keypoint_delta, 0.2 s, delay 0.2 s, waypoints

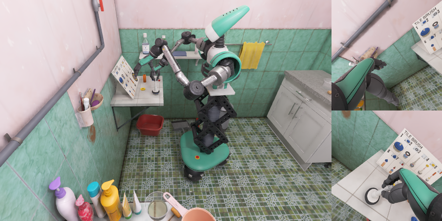R -88 686 1411, -1 100 -5, -99 -2 -15, 7, tips 16 35 124, 23 55 125, 5 59 125, -10 43 56, -22 42 51. L -128 464 1034, 0 100 0, 100 0 2, 96, tips 15 12 123, 21 -106 124, 4 -106 125, -13 -107 122, -28 -104 102. Base. Camera 1660, 0 59 81, 100 -1 0

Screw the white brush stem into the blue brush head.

R502502496480500487505500524t502510497i499496498m500494498r500500500l500500500 L500500500500500500500500500 B500500500
